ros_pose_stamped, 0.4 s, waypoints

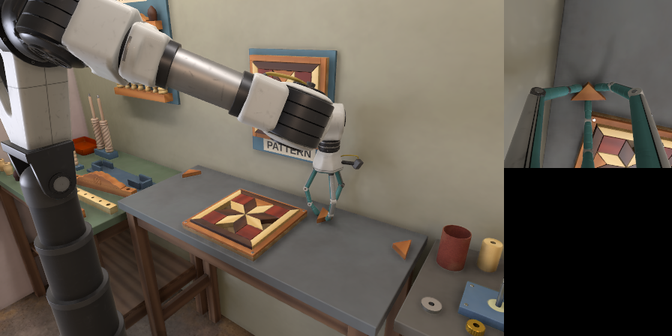R 577 -384 17, 0 0 -100, -96 27 0, 31, tips 0 -21 199, 19 11 199, -19 11 199. Base. Camera -253 -787 563, 71 58 -40, 62 -78 -4
pose: {position: {x: 0.5768, y: -0.3842, z: 0.0170}, orientation: {x: 0.603, y: -0.798, z: 0.001, w: 0.001}}
gripper: {position: 0.0306}
thumb: {thumb_x: 0.0000, thumb_y: -0.0209, thumb_z: 0.1992}
index: {index_x: 0.0192, index_y: 0.0110, index_z: 0.1993}
middle: {middle_x: -0.0190, middle_y: 0.0112, middle_z: 0.1994}
base: {forward: 0.0000, left: 0.0000, turn_left: 0.000}

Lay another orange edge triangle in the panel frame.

pose: {position: {x: 0.5752, y: -0.3810, z: 0.0315}, orientation: {x: 0.600, y: -0.800, z: 0.000, w: 0.001}}
gripper: {position: 0.0140}
thumb: {thumb_x: 0.0000, thumb_y: -0.0159, thumb_z: 0.1982}
index: {index_x: 0.0126, index_y: 0.0071, index_z: 0.1976}
middle: {middle_x: -0.0123, middle_y: 0.0072, middle_z: 0.1976}
base: {forward: 0.0000, left: -0.0001, turn_left: 0.000}
